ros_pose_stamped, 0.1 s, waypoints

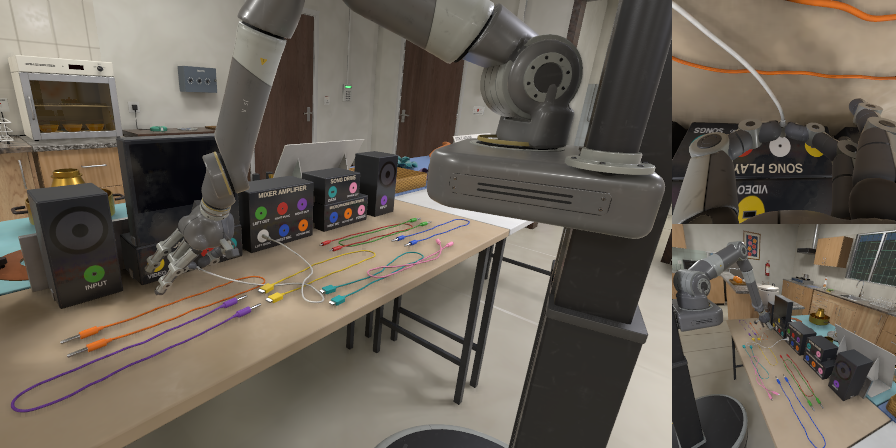R 677 184 45, 48 -5 -87, 19 98 5, 4, tips 0 -16 159, 30 94 177, 0 11 161, -30 94 177. Base. Camera -7 718 437, 47 -82 -32, -86 -51 4
pose: {position: {x: 0.6768, y: 0.1841, z: 0.0445}, orientation: {x: 0.101, y: 0.963, z: 0.000, w: 0.250}}
gripper: {position: 0.0037}
thumb: {thumb_x: 0.0000, thumb_y: -0.0157, thumb_z: 0.1588}
index: {index_x: 0.0303, index_y: 0.0938, index_z: 0.1767}
middle: {middle_x: 0.0000, middle_y: 0.0112, middle_z: 0.1611}
ring: {ring_x: -0.0303, ring_y: 0.0938, ring_z: 0.1770}
base: {forward: 0.0000, left: 0.0000, turn_left: 0.000}

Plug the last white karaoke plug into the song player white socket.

pose: {position: {x: 0.6967, y: 0.1780, z: 0.0477}, orientation: {x: 0.101, y: 0.963, z: 0.000, w: 0.251}}
gripper: {position: 0.0000}
thumb: {thumb_x: 0.0000, thumb_y: -0.0041, thumb_z: 0.1513}
index: {index_x: 0.0303, index_y: 0.0937, index_z: 0.1768}
middle: {middle_x: 0.0000, middle_y: -0.0072, middle_z: 0.1495}
ring: {ring_x: -0.0303, ring_y: 0.0937, ring_z: 0.1770}
